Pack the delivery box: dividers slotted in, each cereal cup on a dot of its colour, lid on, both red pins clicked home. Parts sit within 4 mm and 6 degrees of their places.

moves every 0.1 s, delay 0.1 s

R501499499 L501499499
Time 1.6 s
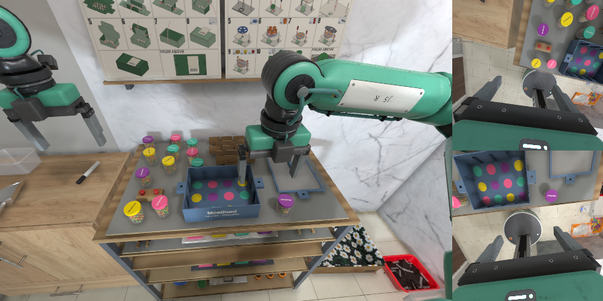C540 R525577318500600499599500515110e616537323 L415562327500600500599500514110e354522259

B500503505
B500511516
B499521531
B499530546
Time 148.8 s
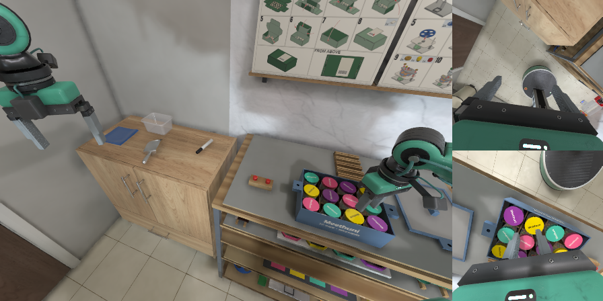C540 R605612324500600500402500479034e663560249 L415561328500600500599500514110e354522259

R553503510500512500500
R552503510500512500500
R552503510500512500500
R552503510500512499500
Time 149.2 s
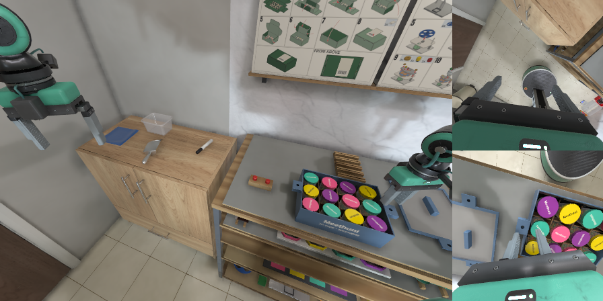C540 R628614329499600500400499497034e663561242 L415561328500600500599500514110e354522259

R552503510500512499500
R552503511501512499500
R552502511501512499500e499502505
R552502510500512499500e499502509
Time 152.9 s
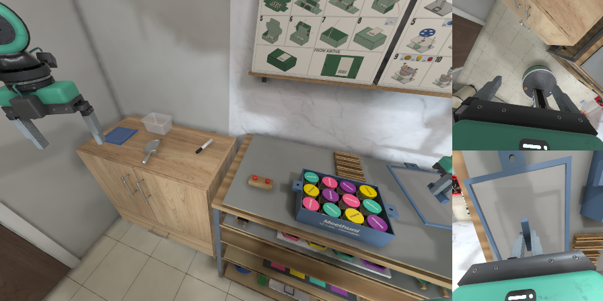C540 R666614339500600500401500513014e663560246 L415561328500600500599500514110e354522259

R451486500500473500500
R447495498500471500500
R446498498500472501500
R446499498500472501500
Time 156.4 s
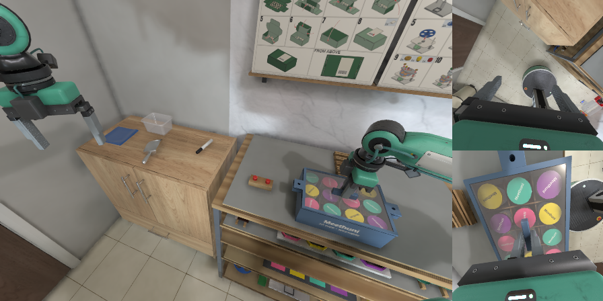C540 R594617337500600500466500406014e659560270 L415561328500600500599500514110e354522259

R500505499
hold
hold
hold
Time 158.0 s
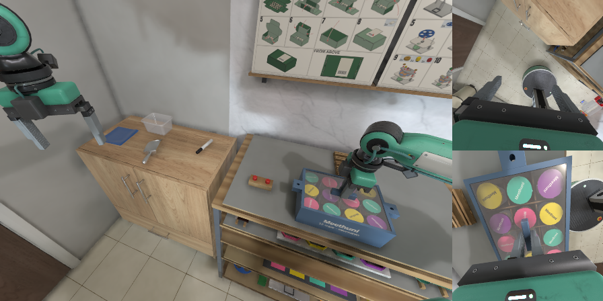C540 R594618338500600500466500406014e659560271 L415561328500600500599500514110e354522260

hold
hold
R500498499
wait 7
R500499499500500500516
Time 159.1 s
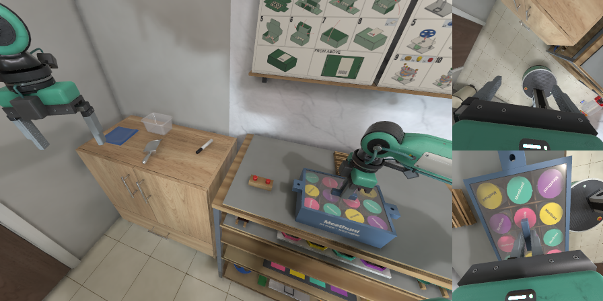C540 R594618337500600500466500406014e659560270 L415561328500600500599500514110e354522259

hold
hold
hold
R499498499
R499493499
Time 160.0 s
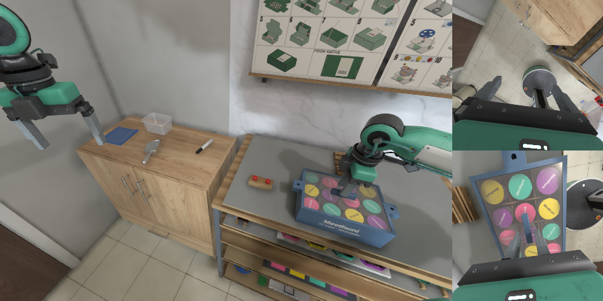C540 R589612339500600500466500406030e657559275 L415561328500600500599500514110e354522259

R459498519
R455502520
R455502520e472497548
R456502520e471496545
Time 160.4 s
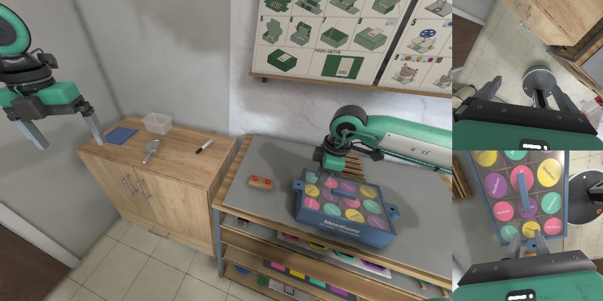C540 R571612348500600499466499406030e647558295 L415561328500600500599500514110e354522259

R456503520501500500504
R456508520
R457513520
R460517518
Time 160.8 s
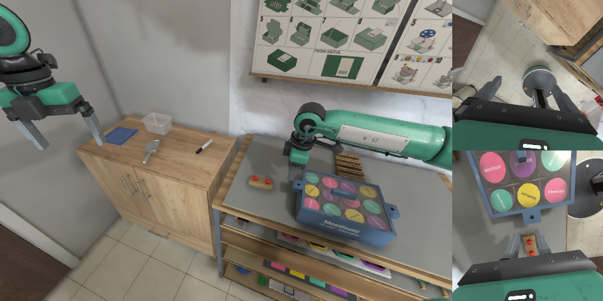C540 R552616357500600500466500406034e633559312 L415561328500600500599500514110e354522259

R464519516
R475519511
R488516505
R496509501
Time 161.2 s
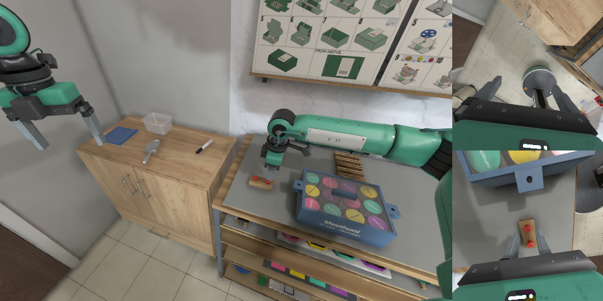C540 R540625362500600500466500406034e624563321 L415561327500600500599500514110e355522259

hold
R501499499
hold
hold
hold
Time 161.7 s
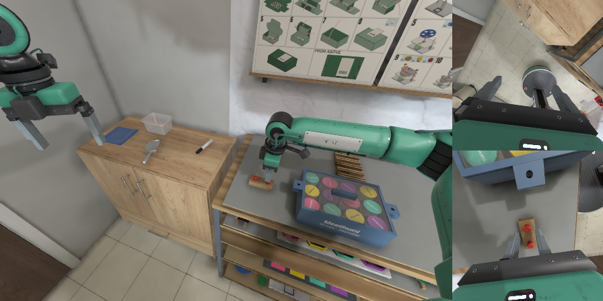C540 R540625362500600500466500406034e623563321 L415561327500600500599500514110e354522259

hold
R501507499e497500502
R502514499500499500500
R502516499
R501515499
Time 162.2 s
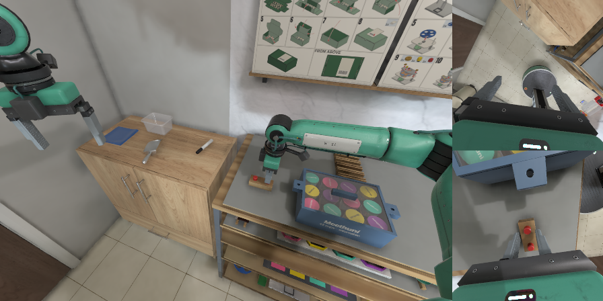C540 R540630362500600500467500406034e623564321 L415561327500600500599500514110e354522259

R500508499
R500502498
hold
R501499499500500500466
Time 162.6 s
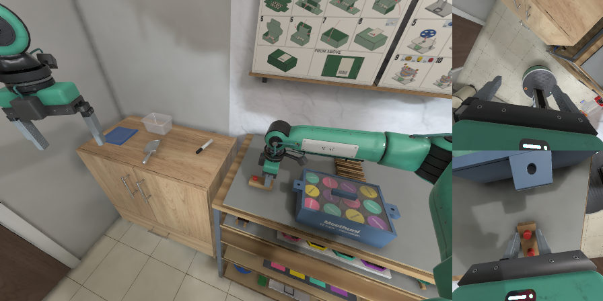C540 R540633362500600500467500406034e623566321 L415561327500600500599500514110e354522259

hold
hold
hold
R500494499
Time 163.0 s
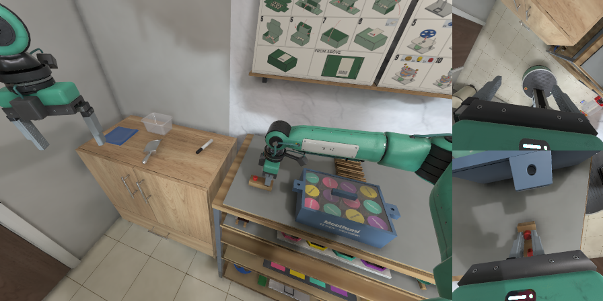C540 R541633362500600500467500406017e623566321 L415561327500600500599500514110e354522259

R500486499
R500475499
R500464499
R501457498
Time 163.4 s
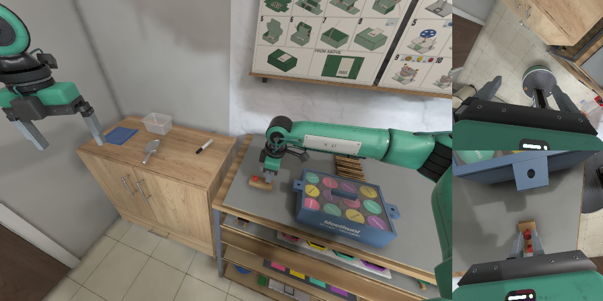C540 R541625362500600500467500406017e624562320 L415561327500600500599500514110e354522259

R504456496
R514464490
R527478482
R536491476e530494472
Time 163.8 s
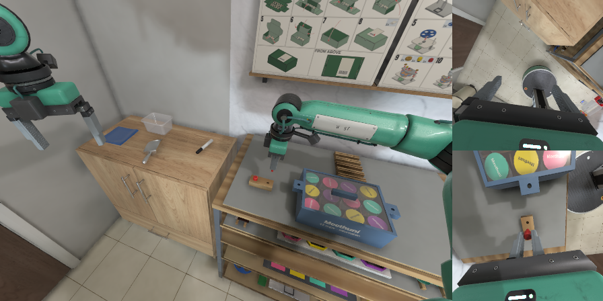C540 R545609359500600500467500406017e630556315 L415561327500600500599500514110e355522259

R540497473e532497467
R535501476
R524505483
R513505491
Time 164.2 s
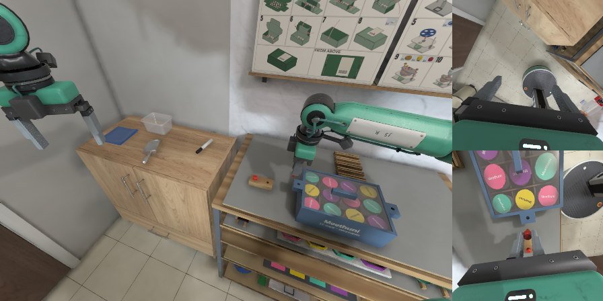C540 R560607350500600500467500406017e641556303 L415560328500600500599500514110e354522259

hold
R500500499
hold
R500499498
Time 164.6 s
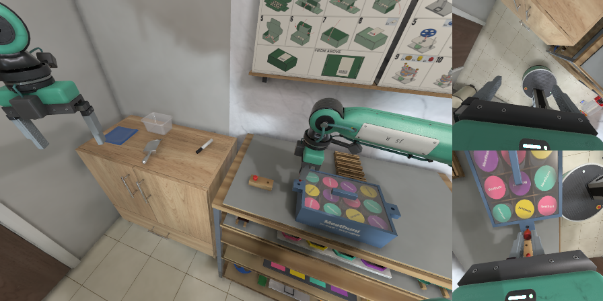C540 R562609348500600500467500406017e643556301 L415561328500600500599500514110e354522259

hold
hold
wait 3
R500501500
R500504500
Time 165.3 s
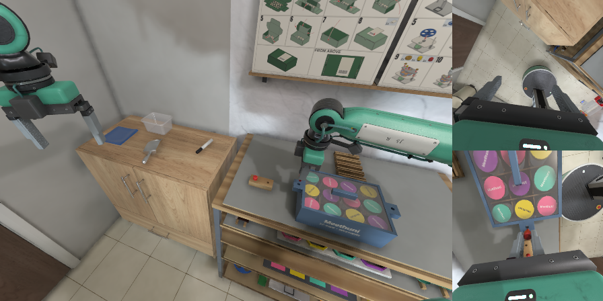C540 R562609348500600500467500406017e643556302 L415561328500600500599500514110e354522259

R500505500
R500505499
R500505499
R500505499
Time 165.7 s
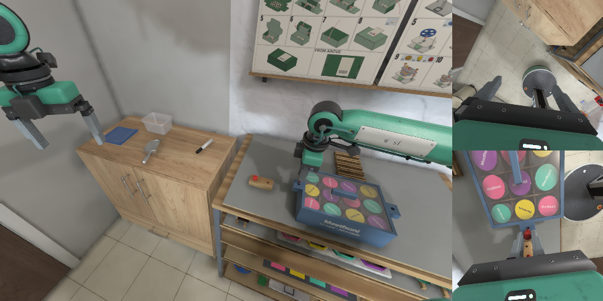C540 R562611348500600500467500406017e643557302 L415561328500600500599500514110e354522259

R500505499
R500505499
R500505499
R500505499
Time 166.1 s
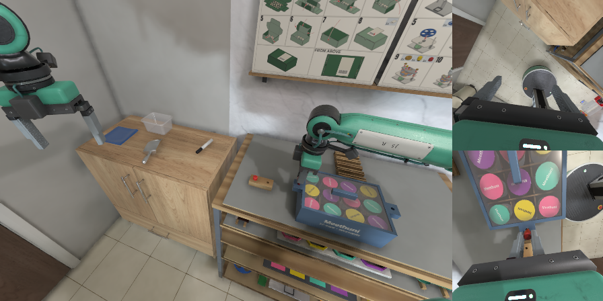C540 R562614349500600500467500406017e643558302 L415561328500600500599500514110e354522259

R500507499
R500510499
R500512499
R500511499
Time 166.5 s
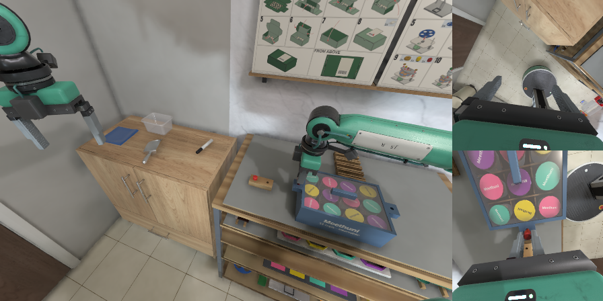C540 R562616349500600500467500406017e643559302 L415561328500600500599500514110e354522260

R500507499
R500508499
R500510499
R500512499
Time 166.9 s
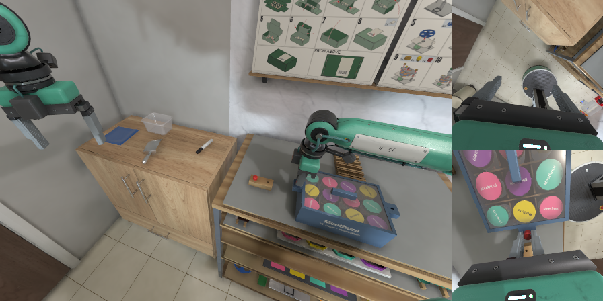C540 R562617349500600501467501406017e643560302 L415561328500600500599500514110e354522260

R500511499
R500509499
hold
hold
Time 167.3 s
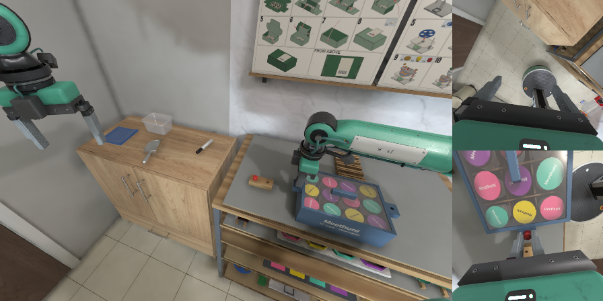C540 R562618349500600500467500406017e643560303 L415561328500600500599500514110e354522260

R500503499
R500498499
R500497499
hold
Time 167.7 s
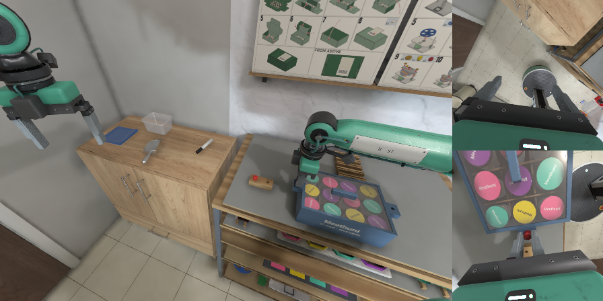C540 R562618348500600500467500406017e642560302 L415561328500600500599500514110e354522259

hold
hold
R500499499
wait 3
R500499499500500500514
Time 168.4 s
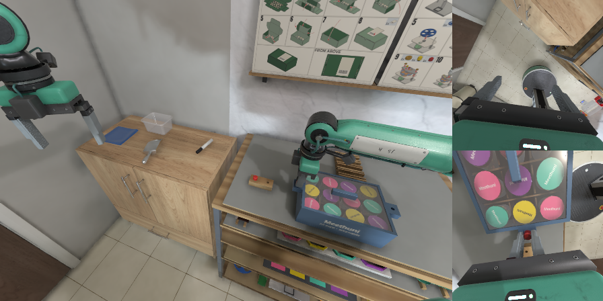C540 R562618348500600500467500406017e643560302 L415561328500600500599500514110e354522259

hold
hold
hold
R500499499
R499492499
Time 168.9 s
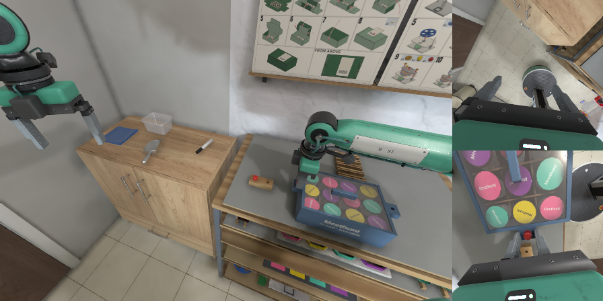C540 R562618349500600500467500406031e643560302 L415561328500600500599500514110e354522259

R498484499
R490484504
R481489509500501500504
R470499516
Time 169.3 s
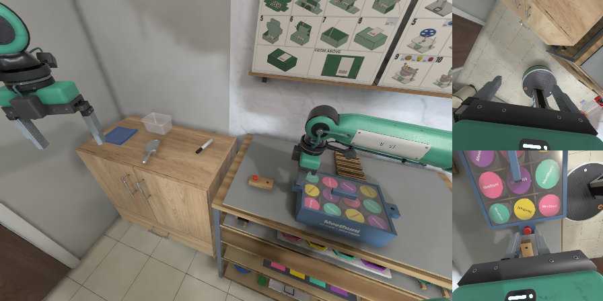C540 R559613350500600500467500406031e639558306 L415561328500600500599500514110e354522259

R462507520
R459512522
R459514522
R461514520e463503530
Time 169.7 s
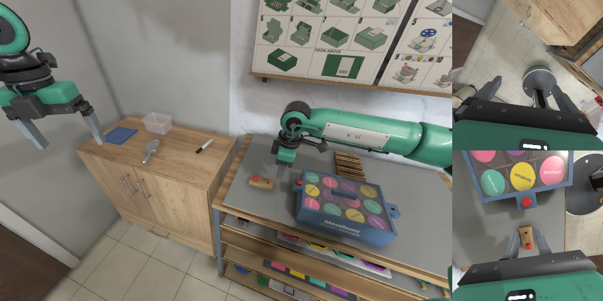C540 R543616359500600499466499406035e625560320 L415561328500600500599500514110e354522259

R464513519
R474513514
R486514506501499500500
R496509502
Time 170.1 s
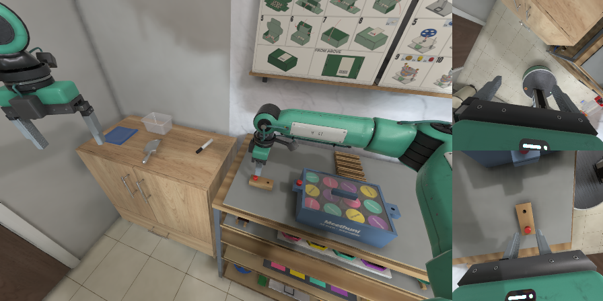C540 R530623366500600499466499406035e614562327 L415561327500600500599500514110e355522259

hold
hold
hold
hold
